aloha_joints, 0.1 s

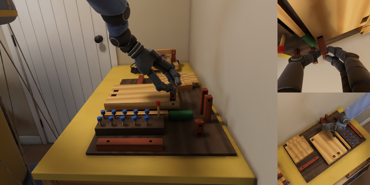R joints 83 50 -124 106 -25 -52 76, 824 -355 129, 67 -15 -73, 52 79 32, 12, tips 0 -18 177, 15 19 178, -15 14 177. Torso joints 924. Base. Camera 605 -980 394, 12 91 -40, 98 -17 -8
[1.452, 0.876, -2.162, 1.855, -0.437, -0.903, 1.329, 0.08, 0.000, -0.018, 0.177, 0.015, 0.019, 0.178, -0.015, 0.014, 0.177, 0.924, 0.000, 0.000, 0.000]

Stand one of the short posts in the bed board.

[1.430, 0.884, -2.147, 1.848, -0.406, -0.901, 1.277, 0.00, 0.000, -0.013, 0.175, 0.015, 0.012, 0.176, -0.015, 0.013, 0.177, 0.924, 0.000, 0.000, 0.000]
